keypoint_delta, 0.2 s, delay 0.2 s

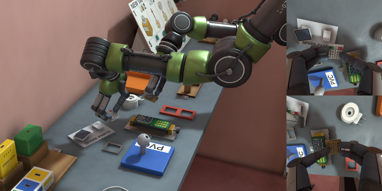R 40 633 1119, -25 97 -5, 34 13 93, 22, tips 0 -20 129, 12 20 131, -12 20 131. L -82 656 1040, -7 100 4, 64 1 77, 22, tips 0 20 129, 12 -19 130, -12 -19 130. Camera 712, 1 49 87, 100 -2 0

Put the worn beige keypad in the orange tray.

R473503608475491526465487499t500508496i500494497m500494497 L618493491484498506513502522t500494497i500505498m500505498
